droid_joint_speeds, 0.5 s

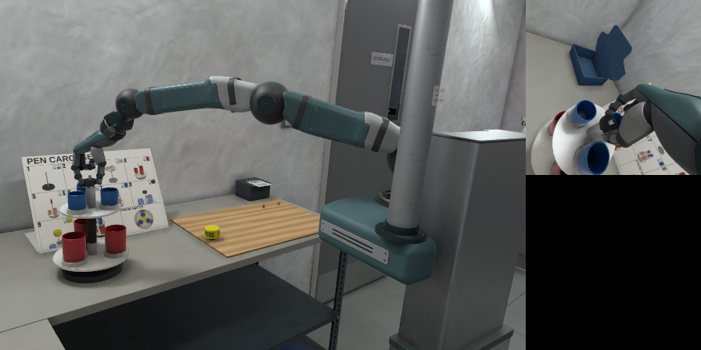R joints -43 68 33 42 0, 635 554 259, 0 0 -100, 73 68 0, 13, tips 7 27 124, 25 66 126, 6 44 70. Torso joints 772. Camera -502 788 564, 80 -55 -24, -55 -83 7

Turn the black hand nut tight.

[0.00, 0.00, 0.00, 0.00, 0.00, 0.83, -0.028, -0.029, 0.003, 0.018, 0.030, 0.007, 0.000, 0.000, 0.000, 0.000]
